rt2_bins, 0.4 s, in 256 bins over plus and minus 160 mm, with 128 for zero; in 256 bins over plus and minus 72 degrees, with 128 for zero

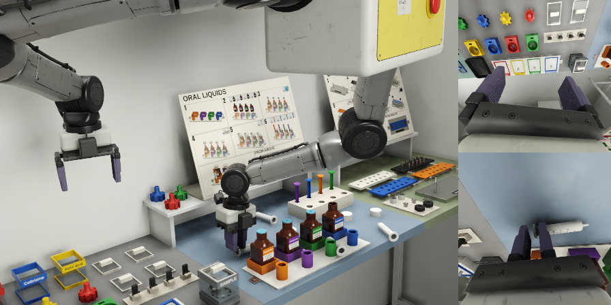R 400 -126 886, 2 7 -100, -21 -97 -8, 17. L 472 231 1159, 0 0 -100, -47 -88 0, 94. Base. Camera -389 795 1486, 63 -73 -28, -77 -64 -5

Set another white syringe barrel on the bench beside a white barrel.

0 128 127 134 128 128 128 208 128 128 128 128 128 128 0 128 128 128
